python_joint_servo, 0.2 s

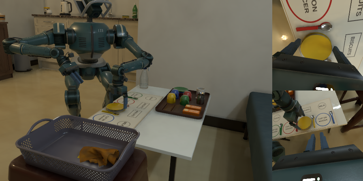R joints 74 59 -85 122 -114 43 18, 467 -116 176, 45 54 -71, 77 -64 0, 17. L joints 63 23 -78 81 67 -90 -5, 491 103 32, -3 3 -100, 87 50 -2, 110. Torso joints 15. Base. Camera 1752 -201 543, -90 30 -31, 30 95 4
right.servo_j([1.296, 1.038, -1.485, 2.130, -1.985, 0.756, 0.312])
right.gripper.move(0.017)
left.servo_j([1.106, 0.406, -1.355, 1.409, 1.161, -1.564, -0.079])
left.gripper.move(0.110)
torso.move(0.015)
base.move(0.000, 0.000, 0.000)

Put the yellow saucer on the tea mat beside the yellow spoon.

left.servo_j([1.112, 0.510, -1.330, 1.532, 1.187, -1.602, -0.065])
